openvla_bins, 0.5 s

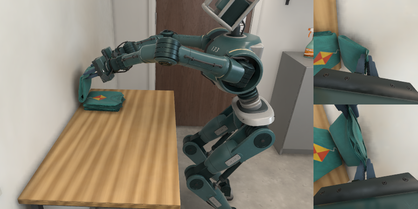R -328 -199 1313, -91 42 5, -40 -83 -39, 6. L -331 -139 1200, -89 24 39, -40 -83 -40, 8. Base. Camera 1373, 1 -89 -46

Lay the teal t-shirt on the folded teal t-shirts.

129 136 132 128 140 133 11 124 136 132 128 140 134 19 128 128 128
